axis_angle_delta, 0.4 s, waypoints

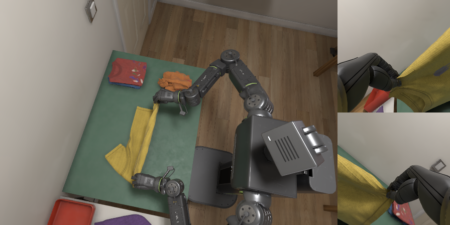R 511 -220 186, 47 0 -88, 88 0 47, 0, tips 13 32 104, 19 43 106, 7 42 106, -10 38 103, -23 39 92. L 521 159 152, 53 0 -85, -85 0 -53, 0, tips 13 -30 105, 18 -42 106, 5 -43 106, -11 -38 103, -23 -40 92. Base. Camera 428 200 1155, 1 -36 -93, -98 -20 7

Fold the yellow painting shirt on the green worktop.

right position: -4.0 0.0 -3.8; rotation: -0.08 1.00 0.01 2.3; thumb: 0.5 3.5 -2.1; index: -0.3 -2.1 -1.1; middle: -0.3 -1.0 -0.6; ring: 0.0 0.0 0.0; little: 0.0 0.1 0.0
left position: -3.8 0.0 -3.4; rotation: 0.73 0.66 0.17 0.4; thumb: 0.5 -3.8 -2.2; index: -0.3 2.1 -1.1; middle: -0.1 1.3 -0.7; ring: 0.0 0.0 0.0; little: 0.0 0.0 0.0
